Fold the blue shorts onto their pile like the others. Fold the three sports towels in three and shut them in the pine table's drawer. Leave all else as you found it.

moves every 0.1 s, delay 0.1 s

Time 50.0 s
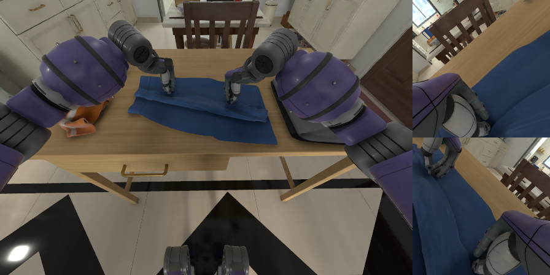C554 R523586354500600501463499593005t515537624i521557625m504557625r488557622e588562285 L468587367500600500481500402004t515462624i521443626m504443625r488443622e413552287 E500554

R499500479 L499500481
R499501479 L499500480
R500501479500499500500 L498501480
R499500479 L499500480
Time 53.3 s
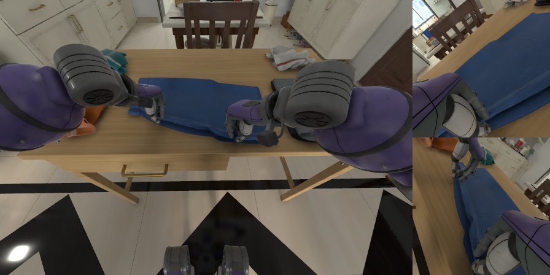C554 R522583311500600500443500582005t515537624i521557626m504557625r488557622e603564271 L465583329500600500478500402005t515463625i521443626m504443625r488442622e394552270 E500554

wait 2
R499495500e498499499 L501495500e502501499
R499487500e495495498 L501487500e505501497
R500479500e494489496 L500479500e507497496
R501474500e494485496 L499473500e508493496
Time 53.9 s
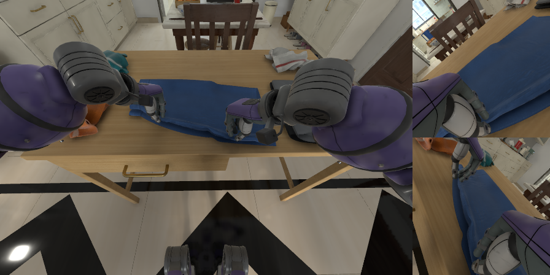C554 R522583312500600500443500582005t515537624i521557626m504557625r488557622e602566271 L465583329500600501478500402005t515463625i521443626m504443625r488442622e395555271 E500554

R500469500e494482499 L500469500500500500500e509490498
R500473500e495481499 L500473500e508489498
R500478500500499500500e496482498 L500478500e506489497
R500479500e497483497 L500479500e506488497
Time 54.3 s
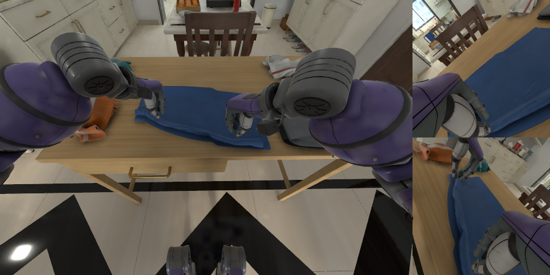C554 R522581314500600500443500582005t515537624i521557626m504557625r488557622e599568273 L465581332500600500478500402005t515463625i521443626m504443625r488442622e399561272 E500554

R500479500e496483497 L500479500e506488498
R500481500e496484497 L500481500e507489497
R500483500e497484496 L500483500e507490496
R500489500e497489495 L500490500e507495495
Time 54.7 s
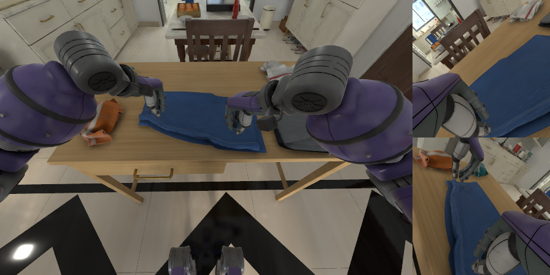C554 R522581316500600500442500582005t515537624i521557626m504557625r488557622e598570274 L465581334500600500478500402005t515463625i521443626m504443625r488442622e401565273 E500554

Re497497496 Le506502497
hold
hold
hold
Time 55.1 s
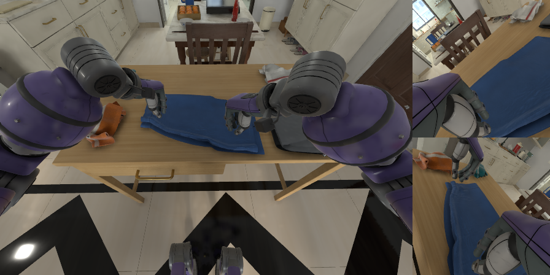C554 R522583317500600500442500582005t515537624i521557626m504557625r488557622e597571273 L465583334500600500478500402005t515463625i521443626m504443625r488442622e403568272 E500554

hold
B501499500
R500500500 B503496500
B505492500
B507487500
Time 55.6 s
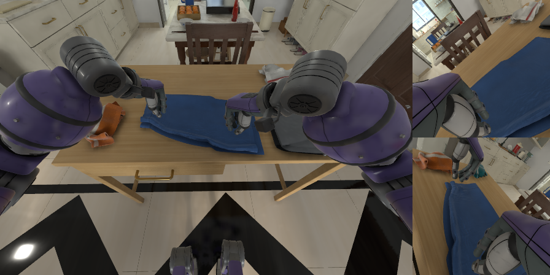C554 R522583317500600500442500582005t515537624i521557626m504557625r488557622e597571273 L465583334500600501478501402005t515463625i521443626m504443625r488442622e403568272 E500554

L501500500 B509483501
B512479501
B514475501
B516471501
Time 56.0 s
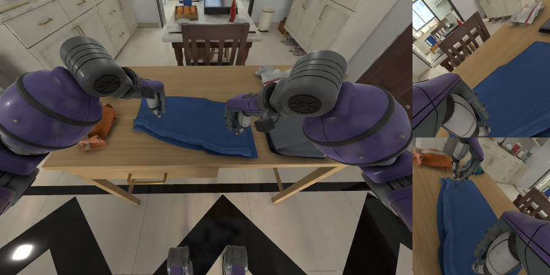C554 R522583317500600500442500582005t515537624i521557626m504557625r488557622e596571272 L465583334500600501478501402005t515463625i521443626m504443625r488442622e402568272 E500554

B518467501
B520465501
B521463501
B521462501
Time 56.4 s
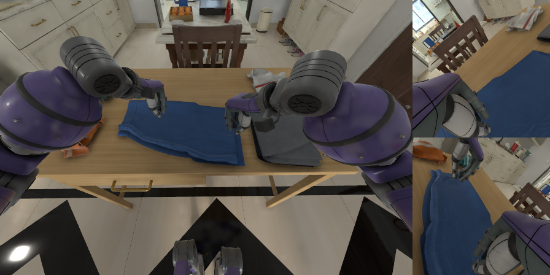C554 R522583317500600500442500582005t515537624i521557626m504557625r488557622e595571272 L465583334500600501478500402005t515463625i521443626m504443625r488442622e401568271 E500554

B522461501
B522460501
B522460502
B522460502
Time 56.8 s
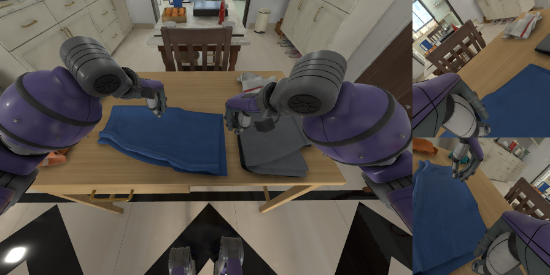C554 R522583317500600500442500582005t515537624i521557626m504557625r488557622e595571272 L465583334500600501478500402005t515463625i521443626m504443625r488442622e402568271 E500554

B521462501
B521462501
B519465501
B518467501
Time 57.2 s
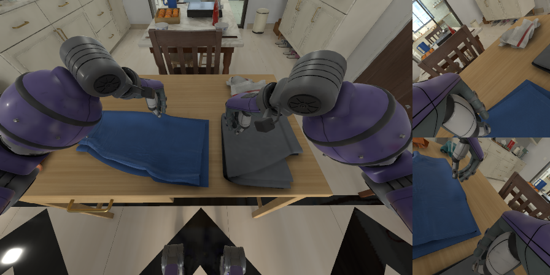C554 R522583317500600500442500582005t515537624i521557626m504557625r488557622e595571272 L465583334500600500478500402005t515463625i521443626m504443625r488442622e401567271 E500554

B516471501
B515475501
B512479501
B509483500
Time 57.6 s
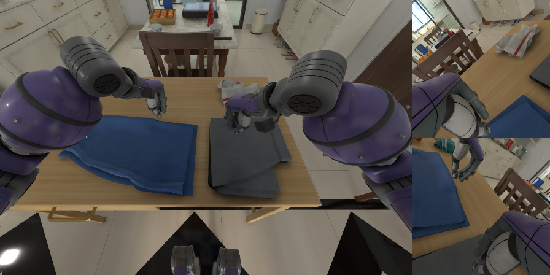C554 R522583317500600500442500582005t515537624i521557626m504557625r488557622e596571272 L465583334500600500478500402005t515463625i521443626m504443625r488442622e402567272 E500554

B507487500
B505491500
hold
hold
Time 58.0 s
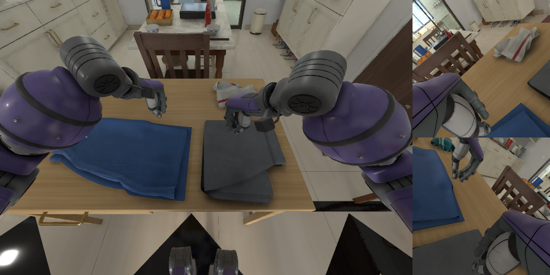C554 R522583317500600500442500582005t515537624i521557626m504557625r488557622e597571273 L465583334500600500478500402005t515463625i521443626m504443625r488442622e403567272 E500554

hold
hold
hold
R496502497500497500500t500498500i500501500m500501500r500502500 L501501500500504500500t500502500i500499500m500499500r500498500
